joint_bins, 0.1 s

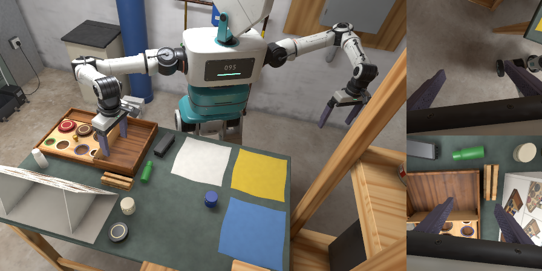R joints 62 88 -41 112 -86 114 -28, 328 -469 174, -6 -9 -99, 79 -61 0, 90. L joints 12 106 -7 113 106 -89 21, 341 452 152, 0 0 -100, 0 -100 0, 128. Torso joints 344. Base. Camera 996 -343 898, -66 20 -73, 22 97 7

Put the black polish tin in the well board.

159 122 97 125 127 128 129 178 126 129 130 127 129 129 128 255 127 128 128 128
